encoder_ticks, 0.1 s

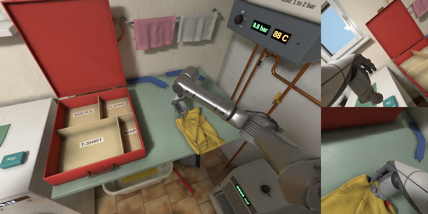R joints 41 36 -38 91 53 -97 6, 625 -248 37, -43 -32 -84, 67 51 -54, 0, tips 18 47 131, 26 62 135, 6 61 134, -11 59 131. L joints 62 122 -107 136 -30 -32 129, 461 482 252, 42 6 -91, -90 -11 -42, 70, tips 12 -8 134, 25 -94 136, 7 -94 136, -11 -94 132. Torso joints 798. Base. Head -12 46. Camera 133 -15 648, 68 -14 -72, -20 -98 0
2519,2452,1617,3083,2652,947,2119,0,18,47,131,26,62,135,6,61,134,-11,59,131,2751,3441,836,3593,1708,1687,3521,70,12,-8,134,25,-94,136,7,-94,136,-11,-94,132,798,0,0,2048,1916,2570

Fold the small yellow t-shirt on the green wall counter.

2519,2453,1617,3085,2653,945,2120,0,20,70,121,23,46,128,6,53,131,-11,57,131,2751,3441,836,3593,1708,1687,3521,69,11,-8,134,25,-93,136,7,-94,136,-11,-94,132,798,0,0,2048,1916,2570
